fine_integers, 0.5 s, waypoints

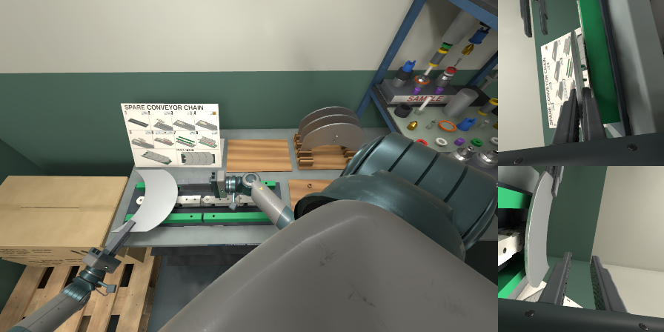R 573 -141 165, 67 74 0, 0 0 100, 30. L 618 79 70, 39 -92 -1, 0 1 -100, 6. Base. Head -43 54. Camera 109 -49 852, 42 -40 -81, -68 -73 0
57281,-14094,16528,6895,17896,17939,3040,61815,7912,6964,-4053,20122,-19889,638,0,0,0,-7499,9478

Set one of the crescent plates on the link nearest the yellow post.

57262,-14114,16531,6892,17898,17936,3040,61810,7856,5898,-4079,19726,-20290,0,-4,1,3,-7496,9478
